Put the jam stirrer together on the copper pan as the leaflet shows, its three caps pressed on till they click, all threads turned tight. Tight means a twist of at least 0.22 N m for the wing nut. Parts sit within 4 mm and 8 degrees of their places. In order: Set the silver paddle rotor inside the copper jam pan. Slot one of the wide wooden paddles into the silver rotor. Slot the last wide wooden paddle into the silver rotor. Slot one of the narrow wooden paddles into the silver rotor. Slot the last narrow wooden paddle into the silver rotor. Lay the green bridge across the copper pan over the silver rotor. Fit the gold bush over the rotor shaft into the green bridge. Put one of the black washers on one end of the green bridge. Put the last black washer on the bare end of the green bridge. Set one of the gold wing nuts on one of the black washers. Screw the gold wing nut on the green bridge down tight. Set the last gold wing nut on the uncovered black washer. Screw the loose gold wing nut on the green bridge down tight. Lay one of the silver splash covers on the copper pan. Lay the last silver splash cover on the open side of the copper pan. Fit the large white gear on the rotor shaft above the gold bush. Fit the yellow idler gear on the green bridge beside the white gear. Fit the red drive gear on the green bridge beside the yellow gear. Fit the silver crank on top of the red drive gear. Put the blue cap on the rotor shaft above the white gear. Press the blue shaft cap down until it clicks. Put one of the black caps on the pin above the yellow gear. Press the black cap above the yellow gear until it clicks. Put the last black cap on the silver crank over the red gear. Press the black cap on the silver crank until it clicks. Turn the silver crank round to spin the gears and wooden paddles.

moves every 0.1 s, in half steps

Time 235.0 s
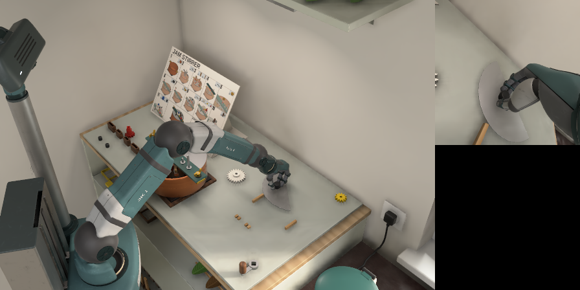C540 R544809563500600500580500559019t515528625i524561625m507562626e466704501

Rt502521493i499493497m499493496
Rt502526491i498490497m499489495
Ri498489496
hold
Rm500489495
R496494498
R475466500500498500500
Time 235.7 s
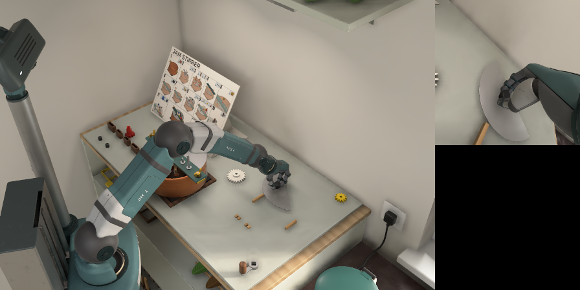C540 R543809563500600500580500559015t515531624i523561625m507562625e466703501

R449436502500494500500
R422422502500492500500
R407428500499490502500t504522492m499485494
R404434501499488502500t503517493m499488495
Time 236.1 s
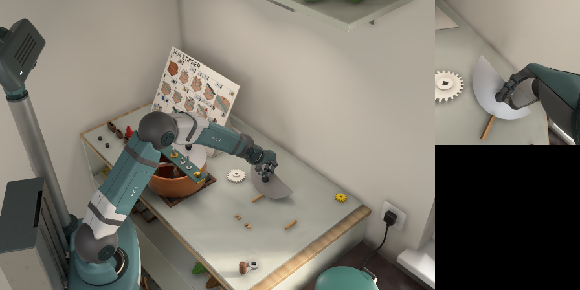C540 R533797564501600501578499563000t516545620i522554623m507557623e455692497

R405436504499488502500t502508497i500495499m499496499
R404436506499486502500m499497499
R402436505499486502500t499492505i501501502m500501503
R402436505499486502500t499493505i501500502m501501503
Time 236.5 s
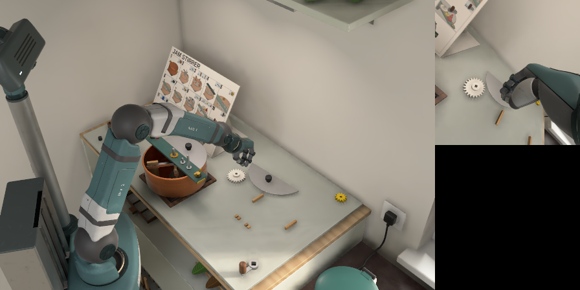C540 R511782564501600500571499570000t516546621i523555624m506553623e441681489

R404438506499486502500t499495504i501499502m501500503
R434456506499490502500t500501501i500496500m500497501
Rt501504499i499498499m500499499
Rt501513495i498493497m499494497
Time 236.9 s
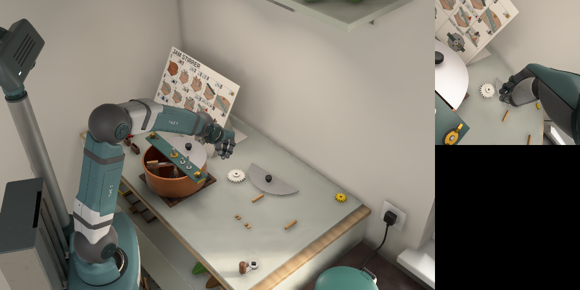C540 R498774564500600500566500575000t515541624i524552625m506552625e431676483

Rt502521491i498491496m499491495
Rt502518493
R509504500t502513495i499494498m500495497
R542528506500506500500t501502499i499501500m501503500
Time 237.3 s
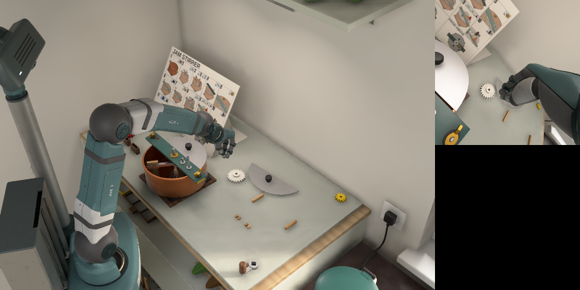C540 R498774565500600500566500575000t515546623i524551625m506551624e432677484

R577550513500510500500t500485501i500513501m501515501
R595564517500512500500t499474501i502521501m500517501
R598564516501512498500t500476501i501518500m500519501
R597562513501510498500i500512500
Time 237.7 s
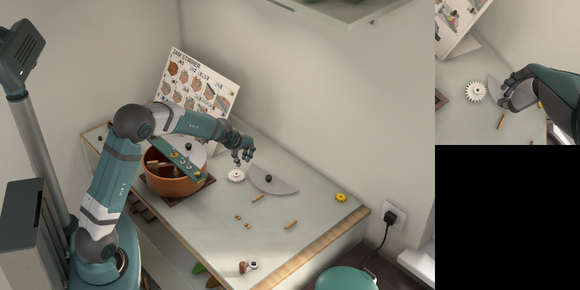C540 R513784568499600500571501571020t515530624i525566626m506565625e445685493

R597562513501510498500t500494500
R599564514501510498500
R590558514501508498500m500501500
R555536507
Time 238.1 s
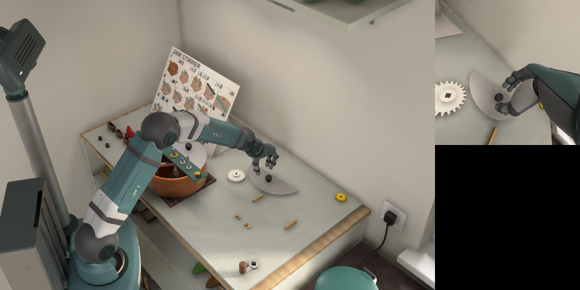C540 R534798571499600500576501565039t515520624i524573626m507574625e459698501

R522514501501502498500
hold
hold
R500522500
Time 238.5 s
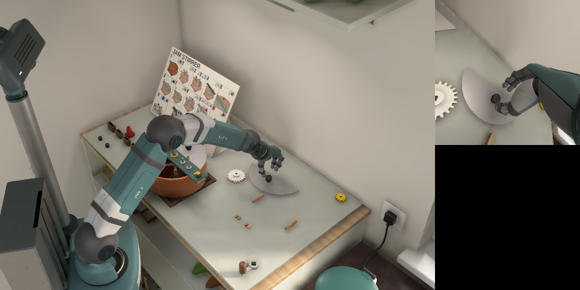C540 R537800572500600500577500564039t515520624i524573626m507574625e461700502

R499544502
R497548501
R500534500
R500518500500500500500
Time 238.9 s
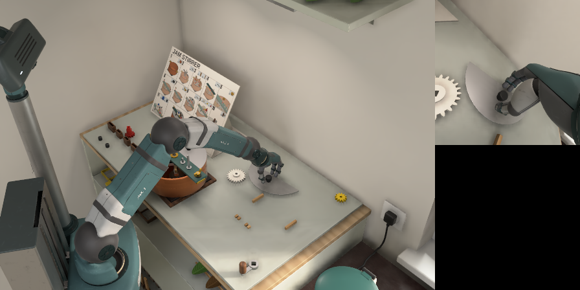C540 R537808572500600500577500564039t515520624i524573626m507574625e463703504

R500506500
hold
hold
Rt500505500i500494500m500495500
hold
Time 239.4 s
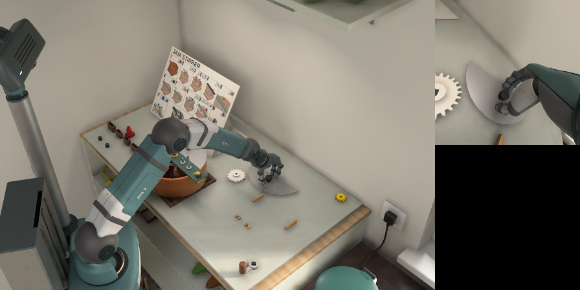C540 R537809572500600500577500564038t515520624i524573626m507573625e463704505

Ri500494500m500495500
Rt500504500i500494500m500495500
Rt500503500i500494500m500495500
Rt500504500i500494500m500495500
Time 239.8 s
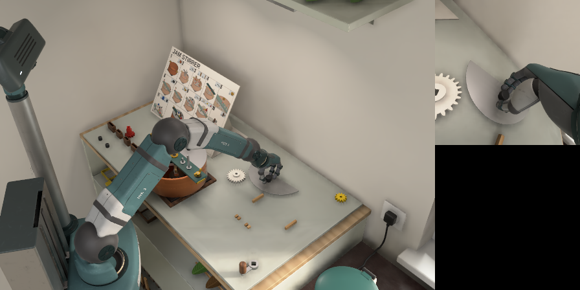C540 R537809572500600500577500564025t515526624i524564626m506567625e463704505

Rt500504500i499494500m500495500
Rt500504500i499499500m500495500
Rt500501500m500495500
Rt500499500i500500499m500495500
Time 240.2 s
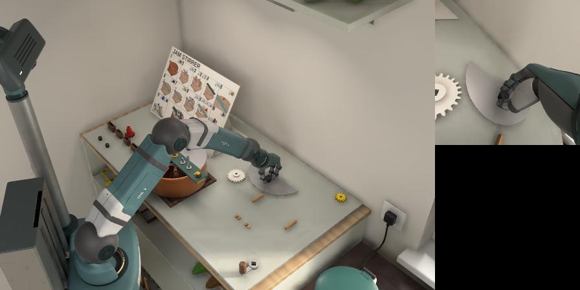C540 R537809572500600500577500564019t515528625i524562626m507562626e463704504

Rt501508498i499493498m500497498
Rt501516495i499489497m499494496
Rt501513497i499493499m500497498
Rt501514496i499493498m500496498
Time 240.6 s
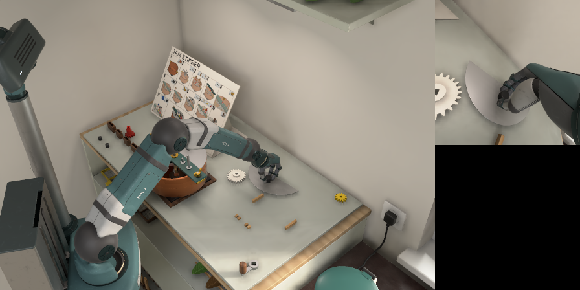C540 R537809572500600500577500564016t515529624i524560626m506560625e463704504

Rt501516496i498492497m500495498
Rt501517495i498491497
R498494499
R489460503500498500500
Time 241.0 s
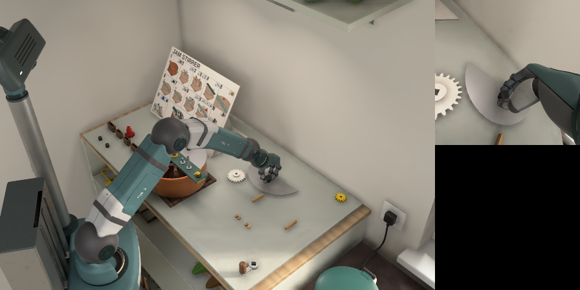C540 R537808572500600500577500564016t515529624i524560626m506560625e463704504

R476424510500496500500t502517495i499490497m500494498
R448414522500492500500t503519494i498489496m499492497
R422430531500486500500t503522493i498488496m499491496
R411442536500484500500t503522492i497487495m499490495
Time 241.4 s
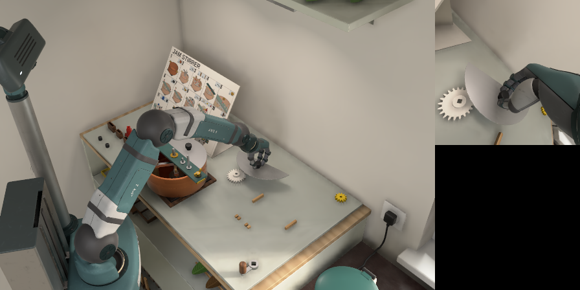C540 R525793576500600500572500570015t515530624i524560626m506560625e455695502

R408444537500484500500t503523492i498486495
R407446539500484500500m500490496
R407446539499482502500
R404448540499482502500
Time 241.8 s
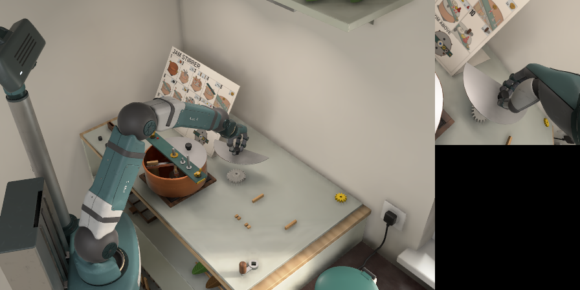C540 R507782584500600500563500578014t515530624i525559626m506559625e444687500

R404450540500482500500
R401454541500482500500
R401458542500482500500
R398462543500480500500
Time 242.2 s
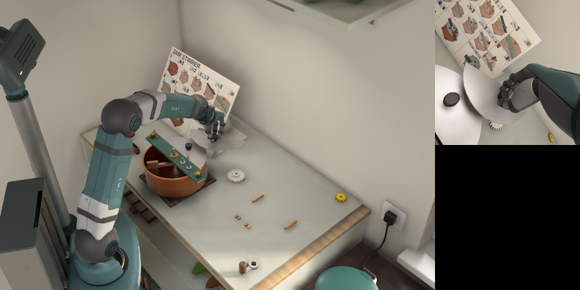C540 R487773592500600500552500585014t515530624i525559626m506559625e435683497

R396468542499480502500
R396470542499480502500
R396474542500480500500
R396474542502480501500
